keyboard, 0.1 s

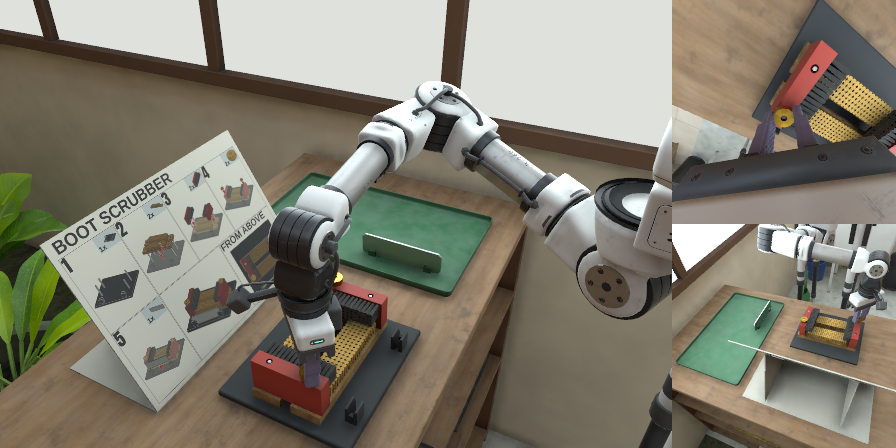R -49 625 573, -1 100 0, -29 0 96, 25. Base. Camera 729, -1 55 83, 100 2 0

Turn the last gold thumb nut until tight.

> d1 k1 e11 x25
